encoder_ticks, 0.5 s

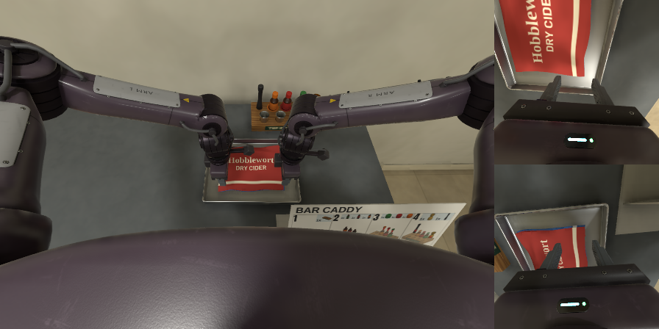R joints 91 32 -120 106 -61 -8 73, 411 -128 111, 1 0 -100, -100 0 -1, 59. L joints 91 23 -120 103 -62 -5 78, 409 82 112, 0 1 -100, -100 0 0, 59. Torso joints 837. Base. Head 0 62. Camera 120 -1 729, 47 0 -88, 0 -100 0
3087,2407,683,3258,1350,1960,2877,59,3087,2308,688,3219,1346,1989,2940,59,837,0,0,2048,2049,2753

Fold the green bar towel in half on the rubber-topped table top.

3087,2412,684,3272,1347,1955,2885,59,3087,2311,690,3233,1343,1984,2949,59,837,0,0,2048,2051,2753
